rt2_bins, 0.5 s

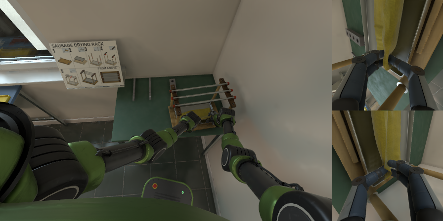R 662 -211 869, 63 25 -73, 68 26 68, 0, tips 0 -6 142, 12 8 145, -12 8 145. L 589 -23 869, 63 25 -73, -69 -26 -68, 0, tips 0 7 142, 12 -7 144, -12 -7 145. Base. Camera 101 12 1824, 49 10 -86, 20 -98 0

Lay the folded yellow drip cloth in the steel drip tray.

0 127 129 129 128 128 128 255 128 128 128 128 128 128 128 128 128 128 129 129 128 128 128 255 128 128 128 128 128 128 128 128 128 128 128 128
